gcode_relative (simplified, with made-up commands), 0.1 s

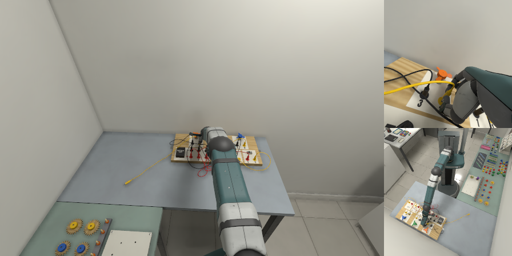R 808 -228 44, 20 19 -96, 79 -61 4, 2, tips 17 34 107, 19 56 109, 6 46 62. Base. Camera 20 141 873, 72 -29 -63, -37 -93 0

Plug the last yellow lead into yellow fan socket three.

G91 G1 X-0.4 Y0.2 Z-2.1 A0.0 B0.0 C0.0 S0.0
